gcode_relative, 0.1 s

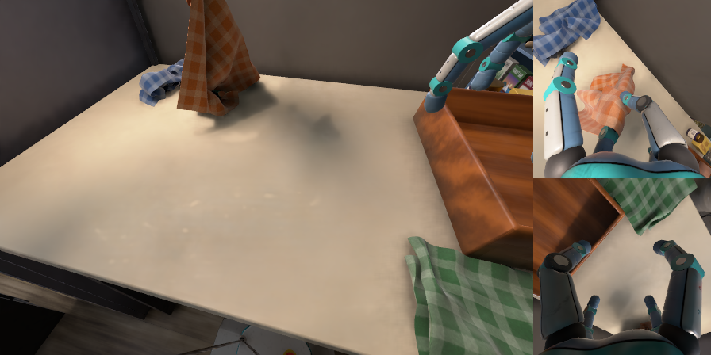R 368 -149 167, -1 0 -100, 0 100 0, 104, tips 0 -59 123, 59 0 123, 0 59 123, -59 0 123. L 586 239 222, 50 1 -87, 87 2 50, 0, tips 0 5 125, 75 0 122, 0 -3 127, -83 0 119. Base. Head 14 49. Camera 152 19 267, 64 16 -75, 25 -97 0

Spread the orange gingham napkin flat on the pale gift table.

T1 G91 G1 X0.0 Y0.0 Z0.0 A0.0 B0.0 C0.0 S103.7
T2 G91 G1 X-5.8 Y-5.5 Z11.4 A-0.1 B-0.5 C0.0 S0.0
